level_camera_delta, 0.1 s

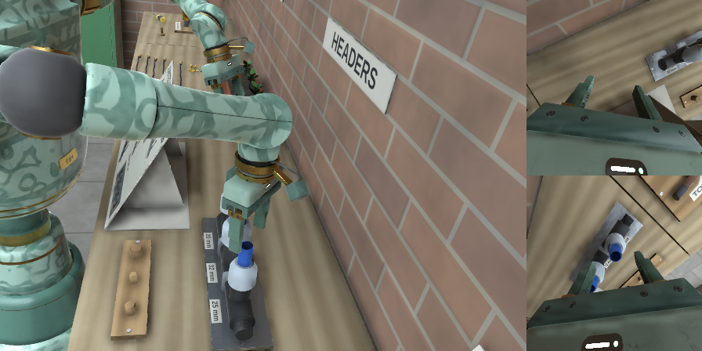R 34 483 569, 1 100 -2, -50 -1 -86, 69. L -19 459 1029, 38 90 -20, -47 0 -88, 70. Base. Camera 672, 7 54 84, 99 -12 0

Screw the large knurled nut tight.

R498489518500440501509 L500500500 B500500500
